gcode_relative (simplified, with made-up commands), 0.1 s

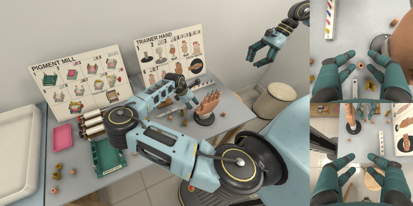R 403 -242 237, 1 50 -87, 100 -2 0, 26, tips 18 -21 131, 19 21 131, -19 21 131, -19 -21 131. L 438 43 58, -2 -51 -86, -100 3 0, 26, tips 19 21 131, 19 -21 131, -19 -21 131, -19 21 131. Base. Camera 60 401 676, 57 -23 -79, -41 -91 -3

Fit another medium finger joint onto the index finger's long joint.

T2 G91 G1 X0.0 Y0.2 Z-6.2 A0.0 B0.0 C0.0 S25.6
